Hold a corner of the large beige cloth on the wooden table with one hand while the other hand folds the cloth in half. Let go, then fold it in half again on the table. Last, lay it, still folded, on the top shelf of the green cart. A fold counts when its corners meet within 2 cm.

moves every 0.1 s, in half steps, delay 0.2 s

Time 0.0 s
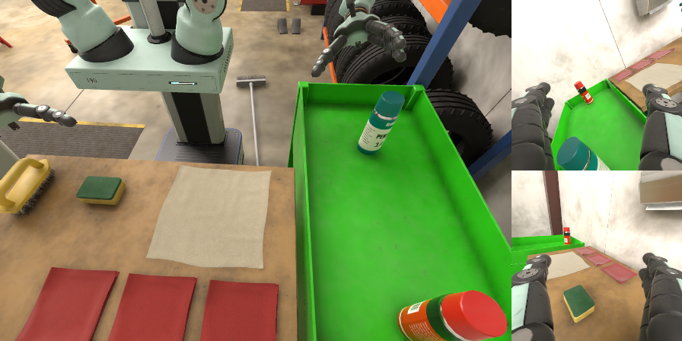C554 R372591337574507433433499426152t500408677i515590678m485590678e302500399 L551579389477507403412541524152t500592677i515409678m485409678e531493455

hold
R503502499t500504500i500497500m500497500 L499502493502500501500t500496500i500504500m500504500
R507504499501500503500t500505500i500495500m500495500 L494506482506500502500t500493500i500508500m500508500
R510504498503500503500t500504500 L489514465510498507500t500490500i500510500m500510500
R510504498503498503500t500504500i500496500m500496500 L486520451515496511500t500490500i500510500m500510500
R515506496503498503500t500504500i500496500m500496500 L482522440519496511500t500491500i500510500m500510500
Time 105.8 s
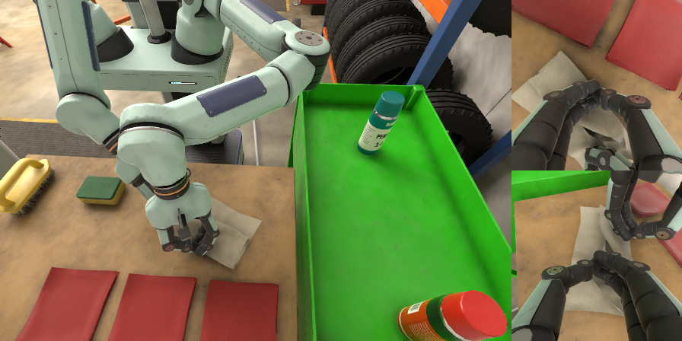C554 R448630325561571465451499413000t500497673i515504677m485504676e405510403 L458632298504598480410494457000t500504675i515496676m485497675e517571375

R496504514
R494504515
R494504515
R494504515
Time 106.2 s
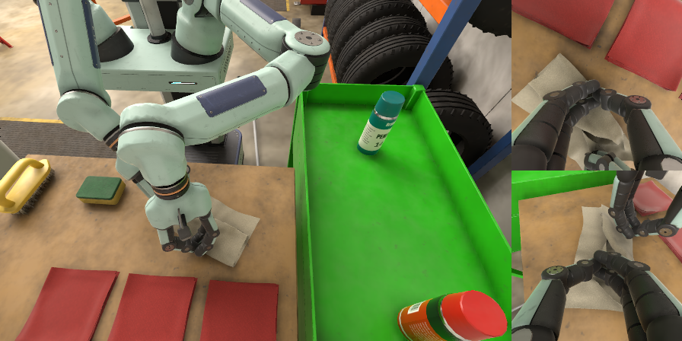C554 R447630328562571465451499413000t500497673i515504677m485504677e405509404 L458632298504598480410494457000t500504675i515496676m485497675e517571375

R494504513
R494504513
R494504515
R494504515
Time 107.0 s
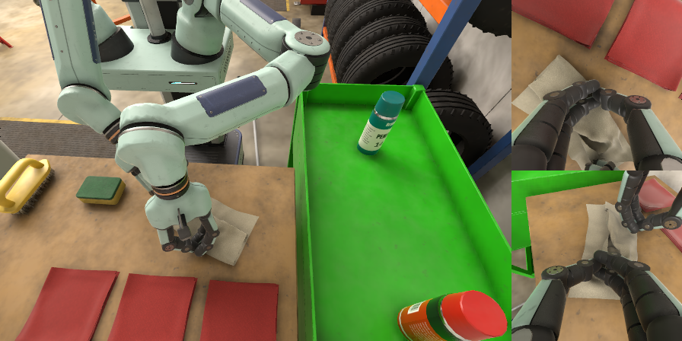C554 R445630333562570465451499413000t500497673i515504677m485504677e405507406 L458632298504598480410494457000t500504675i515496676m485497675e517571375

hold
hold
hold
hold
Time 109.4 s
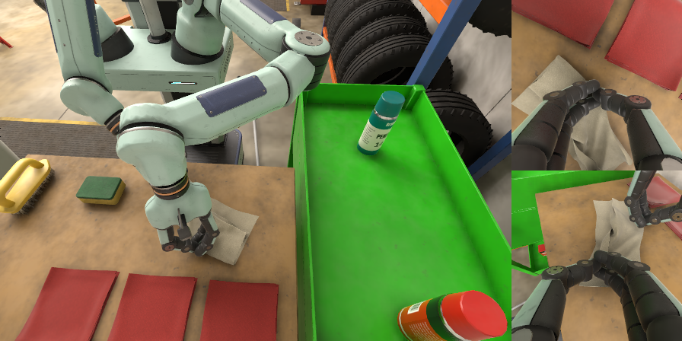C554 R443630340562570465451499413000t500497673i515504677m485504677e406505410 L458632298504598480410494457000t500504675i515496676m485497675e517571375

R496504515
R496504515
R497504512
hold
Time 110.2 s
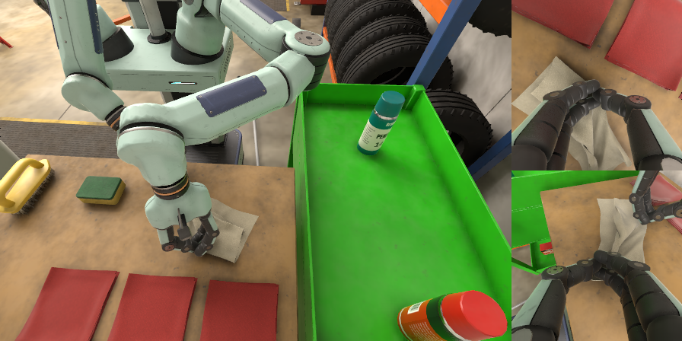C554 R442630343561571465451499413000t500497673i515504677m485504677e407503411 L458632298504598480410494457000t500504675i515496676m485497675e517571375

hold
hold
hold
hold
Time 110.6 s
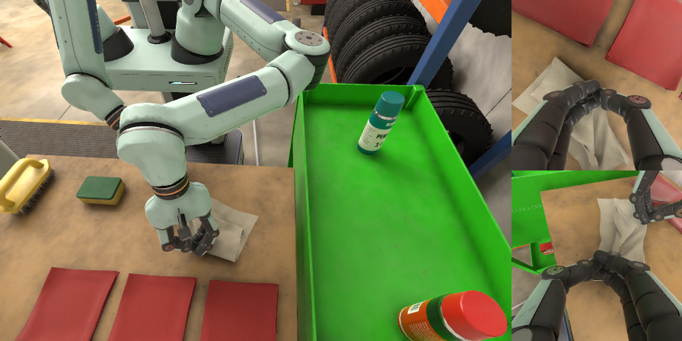C554 R442630344561571465451499413000t500497673i515504677m485504677e407503411 L458632298504598480410494457000t500504675i515496676m485497675e517571375

hold
hold
hold
hold
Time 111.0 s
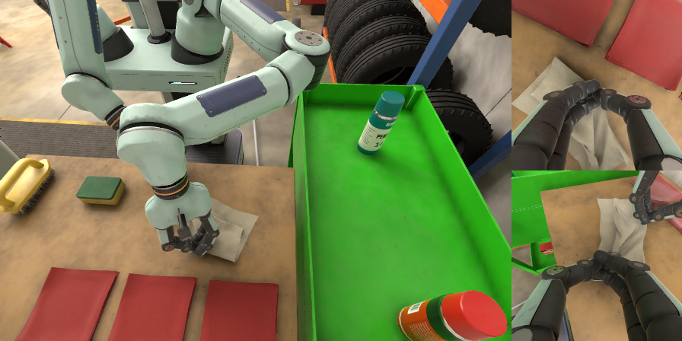C554 R442630344561571465451499413000t500497673i515504677m485504677e407503411 L458632298504598480410494457000t500504675i515496676m485497675e517571375

hold
R499506502
L501508498t500483490i500512493m500511495
R499508502 L501502498t500502498i500495499m500494500
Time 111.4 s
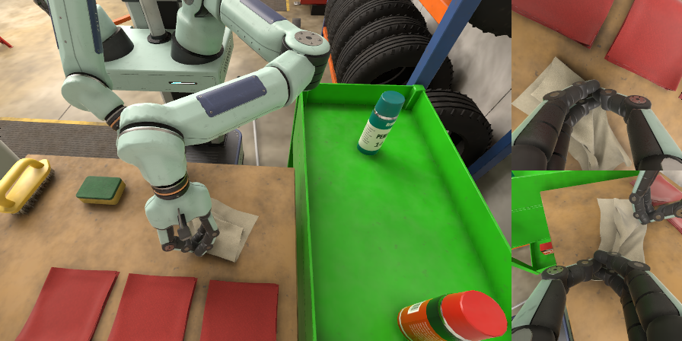C554 R442630344562571465451499413000t500497673i515504677m485504677e407503411 L458632298504598480410494457000t500504675i515496676m485497675e517571375

R499510502 L501492498t500519501i500480501m500479502
L503476499502498501500t500524502i500478502m500477503
R498510504 L506464502504494502500t500521503i500482502m500481503e504474502
L514464504508488506500m500491501
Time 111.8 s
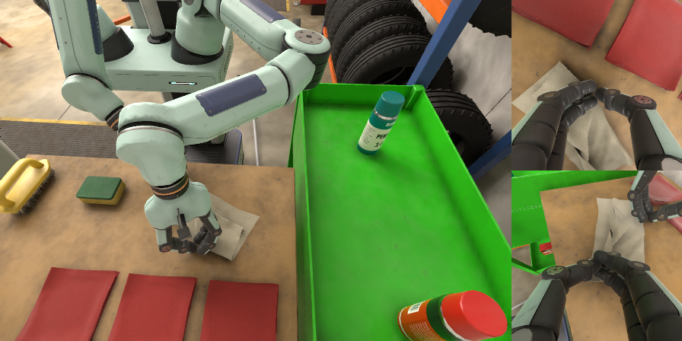C554 R442630343562570465451499413000t500497673i515504677m485503676e407504411 L458630298504598480410495457007t500514675i515485677m485485676e517571375

L521474507513482510500
L528482510517476512500
L532486512519474511500
Re503506499 L533486510521472511500e505480504
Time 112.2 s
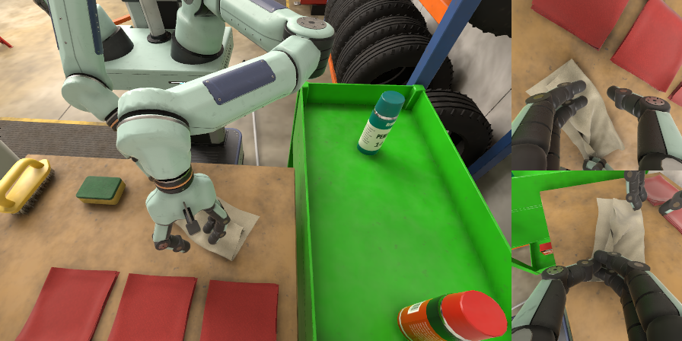C554 R442630343562570465451499413000t500497673i515504677m485503676e407504411 L461624299500599487415493448035t500529677i515473678m485472678e518565375

L533486510520472513500
L532488512520472513500
L534488512520472513500
L535488511520474513500
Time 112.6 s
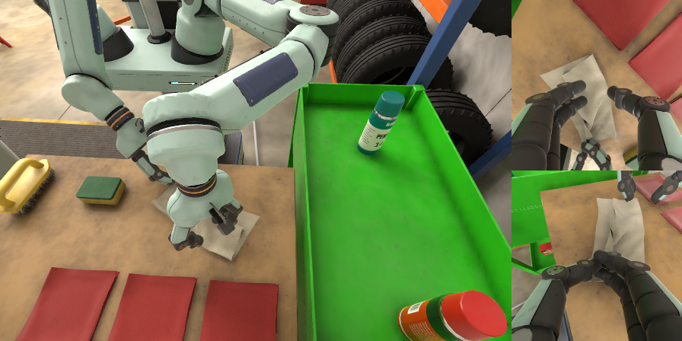C554 R442630343562570465451499413000t500497673i515504677m485503676e407504411 L468621302492600500428495431035t500530677i515472678m485472678e520560377

L531490509519476512500
L523492508514482508500
L515494506509488504500
L507496503506494502500e500502500
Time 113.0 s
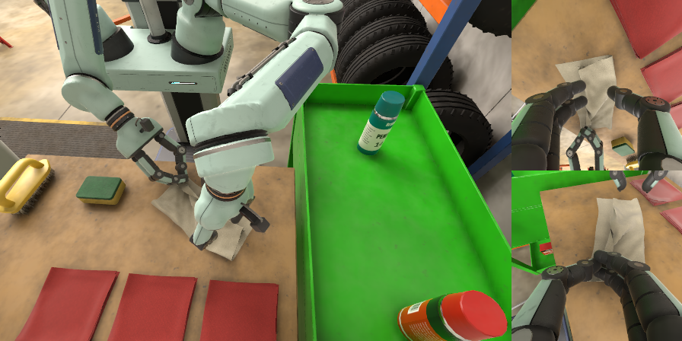C554 R442630343562570465451499413000t500497673i515504677m485503676e407504411 L475618305482598511443499418035t500530677i515472678m485472678e521556378

hold
hold
hold
hold
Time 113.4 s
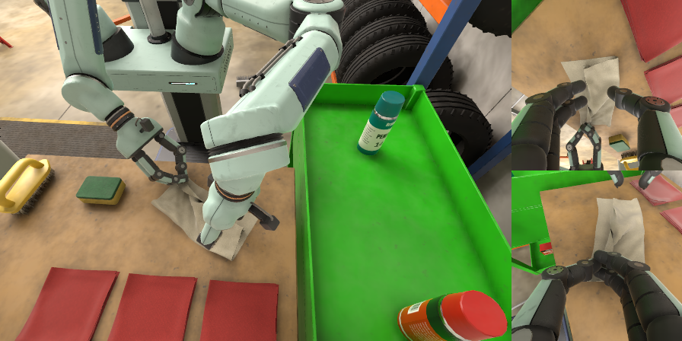C554 R442630343562570465451499413000t500497673i515504677m485503676e407504411 L476618306480597514446501416035t500530677i515472678m485472678e522556379

hold
hold
hold
hold
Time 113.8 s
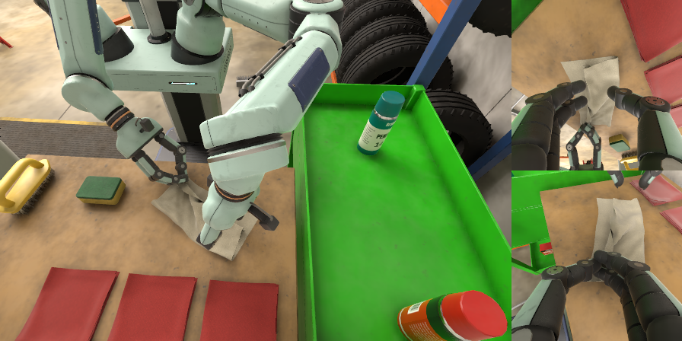C554 R442630343562570465451499413000t500497673i515504677m485503676e407504411 L476618306480597514446501416035t500530677i515472678m485472678e522556379

hold
hold
hold
hold
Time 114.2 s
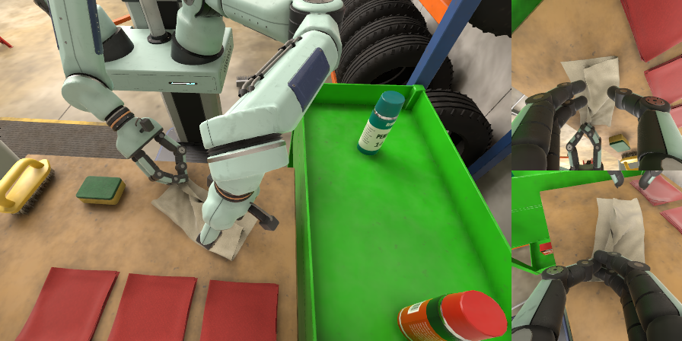C554 R442630343562570465451499413000t500497673i515504677m485503676e407504411 L476618306480597514446501416035t500530677i515472678m485472678e522556379

hold
hold
hold
hold
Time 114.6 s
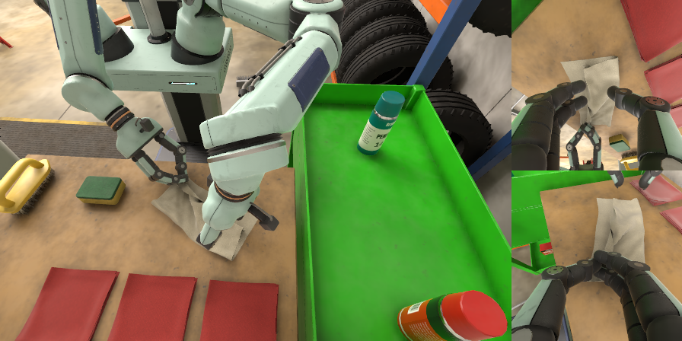C554 R442630343562570465451499413000t500497673i515504677m485503676e407504411 L476618306480597514446501416035t500530677i515472678m485472678e522556379

hold
hold
hold
hold
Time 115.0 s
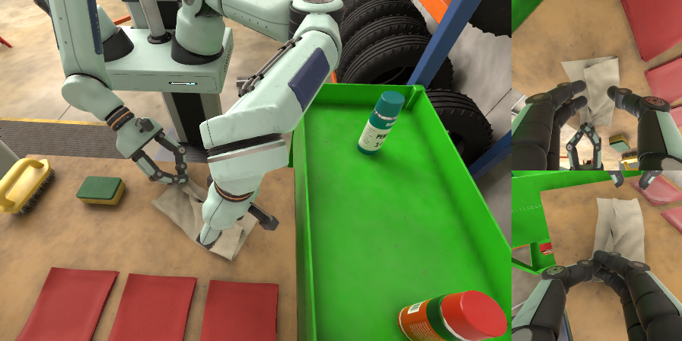C554 R442630343562570465451499413000t500497673i515504677m485503676e407504411 L476618306480597514446501416035t500530677i515472678m485472678e522556379

hold
hold
hold
hold
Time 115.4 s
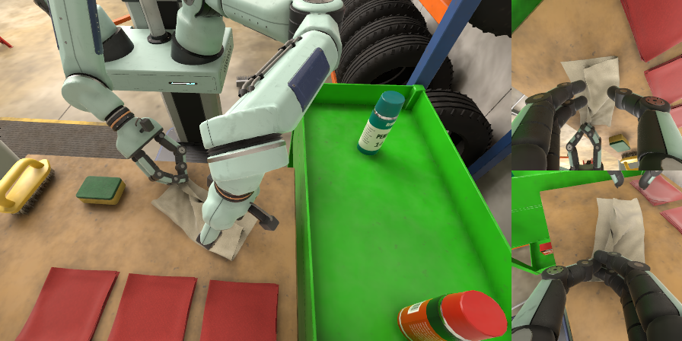C554 R442630343562570465451499413000t500497673i515504677m485503676e407504411 L476618306480597514446501416035t500530677i515472678m485472678e522556379

hold
hold
hold
hold
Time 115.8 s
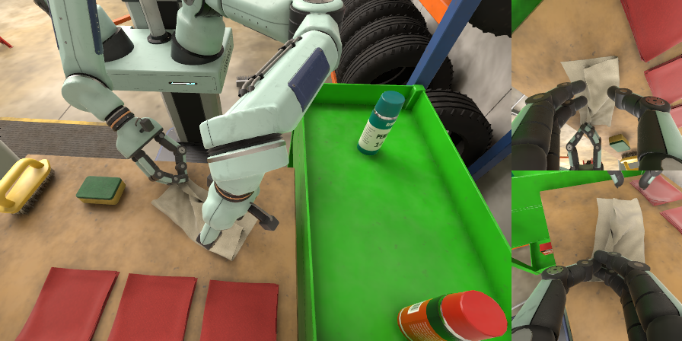C554 R442630343562570465451499413000t500497673i515504677m485503676e407504411 L476618306480597514446501416035t500530677i515472678m485472678e522556379

hold
hold
hold
hold
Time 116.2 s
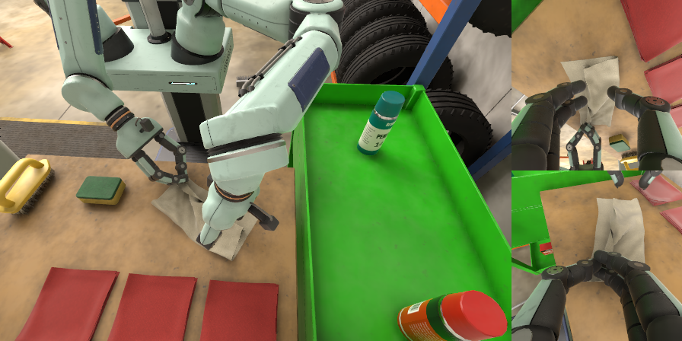C554 R442630343562570465451499413000t500497673i515504677m485503676e407504411 L476618306480597514446501416035t500530677i515472678m485472678e522556379

L503506503501498498500t500499500m500501500
L507512509500496496500t500495500i500504500m500504500
L514518517499494493500t500492500i500507500m500508500
L521524522499492491500t500490500i500510500m500510500
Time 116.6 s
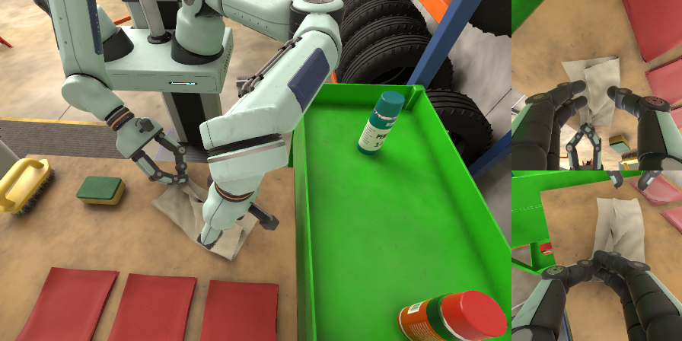C554 R442630343562570465451499413000t500497673i515504677m485503676e407504411 L476619306481597514447502415034t500529677i515472678m485472678e522556379

L524528525500490489500t500495500i500505500m500505500
L522530525498490488500t500495500i500505500m500505500
L517528520499492491500t500497499i500502499m500502499e520508519
L511524515500494496500t500492497i500506498m500506498e514512513
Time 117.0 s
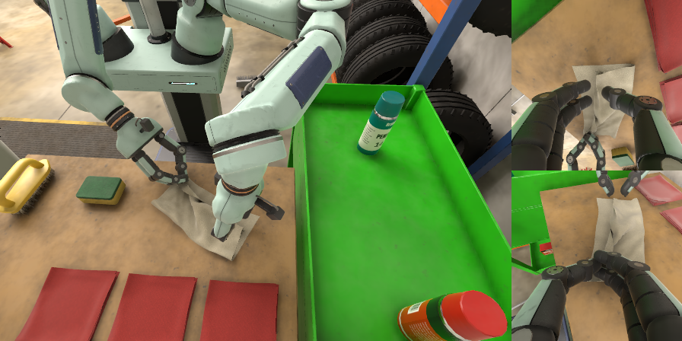C554 R442630343562570465451499413000t500497673i515504677m485503676e407504411 L481624311487598512452505412016t500520677i515481678m485481678e526556382

L508520508t500499500i500500501m500501500e506514502
L503518503501500498500t500497499i500502500m500503500e502512501
L500516500t500503501i500499501m500499501
L498514499
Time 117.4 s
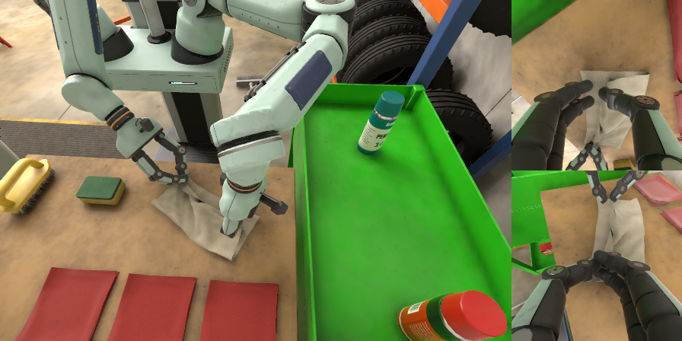C554 R442630343562570465451499413000t500497673i515504677m485503676e407504411 L483629314490599512455506411008t500515676i515484678m485485677e529558385

L498512499
L500508500t500501501
hold
Lt500502501
